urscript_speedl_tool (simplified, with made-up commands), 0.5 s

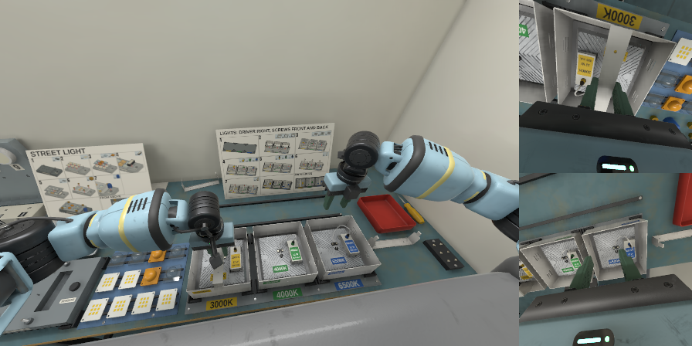R 240 440 342, -1 100 1, 99 1 14, 46. L -124 537 233, 1 100 -1, -99 1 -13, 26. Base. Head -8 42. Camera 639, 0 67 74, 100 0 0

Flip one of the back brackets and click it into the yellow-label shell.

right: speedl(in_tool([0.000, 0.000, 0.000, 0.00, 0.00, 0.00]), a=5)
right: rq_move(147)
left: speedl(in_tool([-0.001, 0.001, 0.038, 0.00, 0.00, 0.00]), a=5)
left: rq_move(255)
set_base([0.000, 0.000, 0.000])
set_head([0.00, 0.00])
